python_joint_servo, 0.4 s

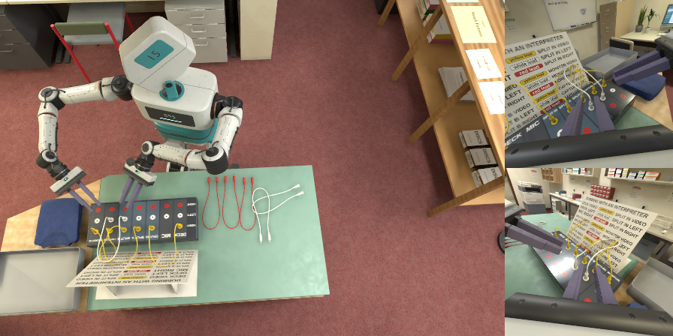R joints 78 72 -74 99 -53 45 -47, 557 -224 161, 47 74 -48, 85 -53 0, 26. L joints 112 6 -107 113 -138 72 104, 514 -104 160, 81 -30 -50, -34 -94 0, 26. Torso joints 355. Base. Camera 779 458 1507, -37 -6 -93, -21 98 2
right.servo_j([1.355, 1.263, -1.290, 1.736, -0.920, 0.788, -0.825])
right.gripper.move(0.026)
left.servo_j([1.960, 0.101, -1.861, 1.971, -2.404, 1.257, 1.823])
left.gripper.move(0.026)
torso.move(0.355)
base.move(0.000, 0.000, 0.000)

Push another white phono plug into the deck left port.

right.servo_j([1.425, 1.270, -1.259, 1.727, -0.924, 0.871, -0.761])
left.servo_j([2.028, 0.127, -1.790, 1.978, -2.298, 1.270, 1.759])
